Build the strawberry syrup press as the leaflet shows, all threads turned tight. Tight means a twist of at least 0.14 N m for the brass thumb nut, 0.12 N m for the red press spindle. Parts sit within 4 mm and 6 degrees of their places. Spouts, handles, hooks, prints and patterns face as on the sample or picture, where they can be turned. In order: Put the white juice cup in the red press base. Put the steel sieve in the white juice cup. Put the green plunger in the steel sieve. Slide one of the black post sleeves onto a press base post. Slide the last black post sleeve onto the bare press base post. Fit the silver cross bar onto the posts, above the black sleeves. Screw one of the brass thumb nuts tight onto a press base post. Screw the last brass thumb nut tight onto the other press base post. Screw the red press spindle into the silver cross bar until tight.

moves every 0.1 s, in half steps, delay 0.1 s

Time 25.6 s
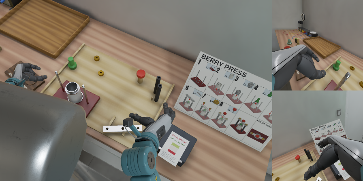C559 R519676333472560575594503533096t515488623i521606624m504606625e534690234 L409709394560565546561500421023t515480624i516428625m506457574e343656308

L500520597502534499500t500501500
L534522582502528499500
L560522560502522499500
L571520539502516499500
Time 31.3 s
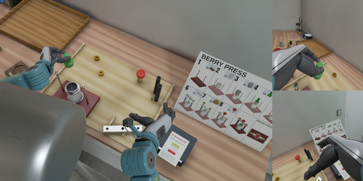C559 R519676333472560575595503533096t515488623i521606624m504606625e534689234 L438694401554564556572500431009t515469624i515435625m507455562e366674325

L527498411500470500500e567550465
L524510420500476500500e557540463
L519514437501484502500e550536451
L515512455501490502500e541530442
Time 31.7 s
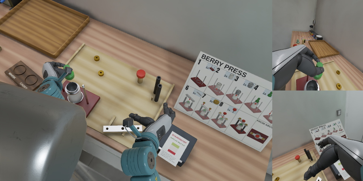C559 R519676333472560575595503532096t515488623i521606624m504606625e534690234 L442693383540563566586499448009t515469624i515435625m507455562e379684317

L511510471500494500500e531520453
L506506485e520512467
L502504493500498500500e511508481
Le505502491
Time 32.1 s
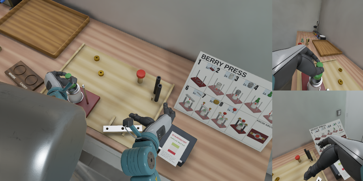C559 R519676333472560575595503533096t515488623i521606624m504606625e534690234 L444695376536563568588500453009t515469624i515435625m507455562e386689307

hold
hold
hold
hold
L503510498
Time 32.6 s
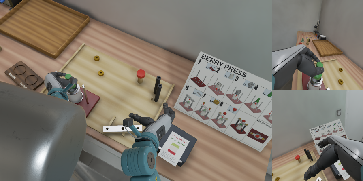C559 R519676333472560575595503533096t515488623i521606624m504606625e534689234 L444695376536563569589500454009t515469624i515435625m507455562e386689306

L503520495
L503530495
L500536497
L500542500
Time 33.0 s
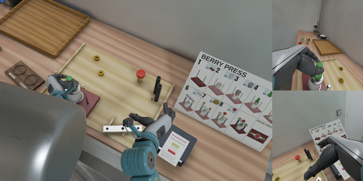C559 R519676333472560575595503533096t515488623i521606624m504606625e534689234 L445698375536563569589500454009t515469624i515435625m507455562e386689305

L500540500
L500532500e494500499
L500526500
L500520500
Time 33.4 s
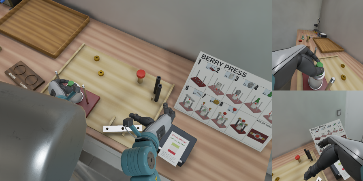C559 R519676333472560575595503533096t515488623i521606624m504606625e534689234 L445706375536563569589500453009t515469624i515435625m507455562e385689303

L500514500t500492498i501509498
Lt500497499i500503499
Lt500501500i500499500
Lt500501500i500499500
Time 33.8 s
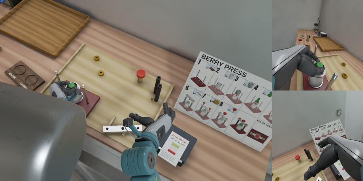C559 R519676333472560575595503533096t515488623i521606624m504606625e534690234 L445710375536563569588500453009t515469624i515435625m507455562e384689303

Lt500502500i500498500
Lt500502500i500498500
Lt500504500i500496500
Lt500505500i500497500m500501503
Lt500505500m500501506
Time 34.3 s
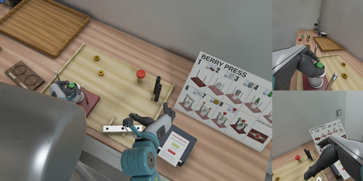C559 R519676333472560575595503533096t515488623i521606624m504606625e534690234 L445709375536563569589500453015t515473624i515430625m507455563e384689303

hold
Lm500500506
L500498500m500500506
L500494500
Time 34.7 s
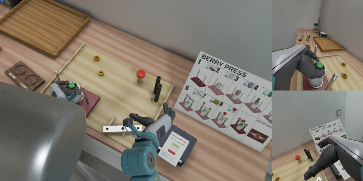C559 R519676333472560575595503533096t515488623i521606624m504606625e534690234 L445709375536563569589500453019t514477624i515429625m507457570e385689303

hold
Lm500500502
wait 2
Rm500499500
Ri498500500m500485500
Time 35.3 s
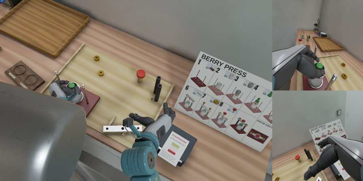C559 R519676333472560575595503533096t515488623i521606624m504606625e534690234 L445709375536563569589500453019t514477624i515429625m507457574e385689303

Ri496500500m500453485
Ri495500500m501445465
Rm502457453
Ri498500500m502481463
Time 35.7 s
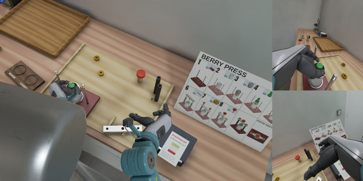C559 R519676333472560575595503533077t515488623i517605624m505554602e534690234 L445709375536563569589500453019t514477624i515429625m507457574e385689303

hold
hold
hold
R507516512t500505501i499495501 L493488488
